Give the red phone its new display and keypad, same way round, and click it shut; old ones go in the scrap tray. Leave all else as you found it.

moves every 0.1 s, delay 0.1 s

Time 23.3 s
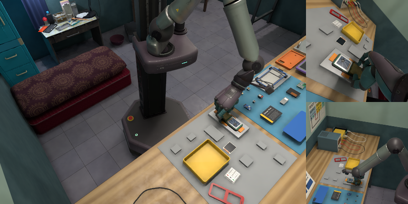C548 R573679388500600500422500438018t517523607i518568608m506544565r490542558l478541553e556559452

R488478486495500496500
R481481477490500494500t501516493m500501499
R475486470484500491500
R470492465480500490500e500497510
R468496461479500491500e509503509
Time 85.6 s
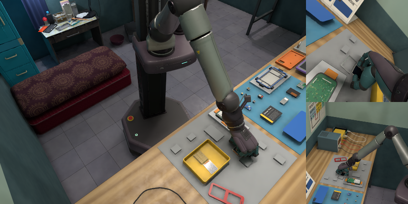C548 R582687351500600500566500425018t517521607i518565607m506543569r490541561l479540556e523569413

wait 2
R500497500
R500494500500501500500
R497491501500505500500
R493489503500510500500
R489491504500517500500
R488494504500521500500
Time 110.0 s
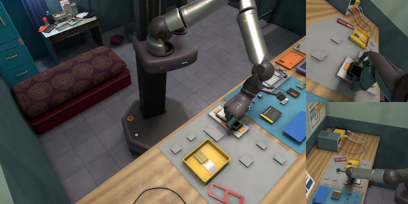C548 R581681378503600494421499439028t515517608i518575609m507544564r490542557l478541551e586588477

Rm500500506r500499506l500499503
Rm500500505l500500502
Ri499499500r500500504l500500502
R499499501r500500502
Rr500500502
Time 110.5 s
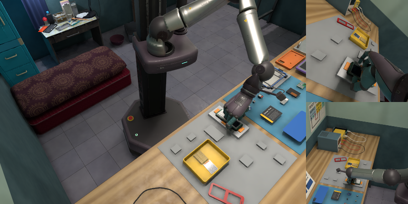C548 R581681378503600494421499438029t516516607i516577608m507544574r490540565l478539557e586588477

Rl501500502
hold
Rt500499500i500502501
R499496500t500498501l500500501
R498491500
R495484494500499499500
R492478486499498499500
R486479472496496498500
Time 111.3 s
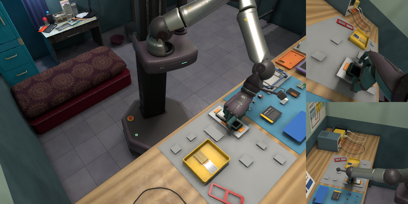C548 R581679378503600494421499438032t516514608i516579609m507544574r490540566l479539559e585587477

R481484458493493497500
R476491448491491496500
R474496442489489496500
R474498440489487497500
R474499439491486499500
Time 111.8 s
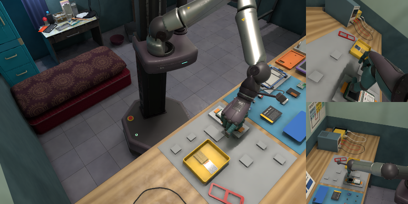C548 R573673359508599486428496431032t516514608i516579609m507544574r490540566l479539560e582583465

R473498438495485502500
R473499437499485505500
R474499437504486506500
R475499438508487507500
R475498439511488507500
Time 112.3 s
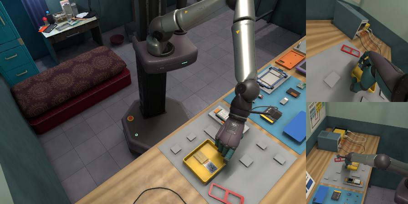C548 R564673334507599485443491418032t516514608i516579609m507544574r490540566l479539560e574582441

R474498439512489506500
R476501445510491505500
R479505454507493503500
R485510468
R491513482
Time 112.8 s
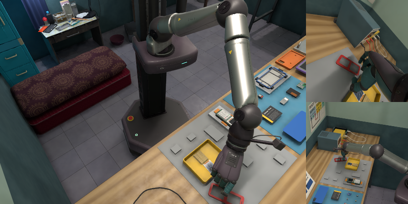C548 R555674313500600499455499411032t516514608i516579609m507544574r490540566l479539560e562587419

R496512492
R498508497500499500500
hold
hold
hold
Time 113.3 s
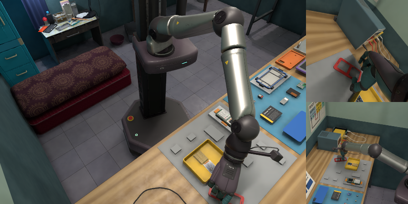C548 R554678310500600500456500410032t516514608i516579609m507544574r490540566l479539560e561590417

R499499501
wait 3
R503505499
R507511496500501500500
R509518495500502500500
R509520495
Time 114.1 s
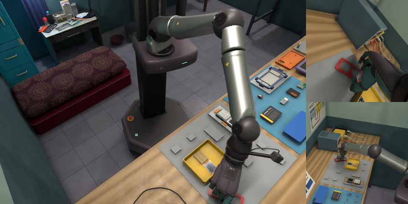C548 R555680309500600500456500410032t516514608i516579609m507544574r490540566l479539560e561591416

R506518497
R503513499
R500508500
hold
hold
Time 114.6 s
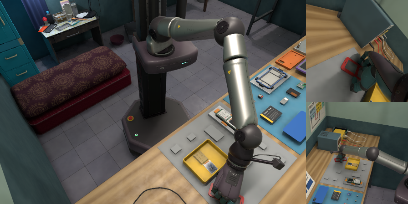C548 R558686308500600500455500411032t516514608i516579609m507544574r490540566l479539560e563597414

R499500501
hold
hold
Rt500505498i500495499
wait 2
Rt500501499i500499499
Rt500504499i500496498m500500499r500500499l500500499
Rm500500498r500500498l500500498
Rm500500497
Rr499501498l500500498
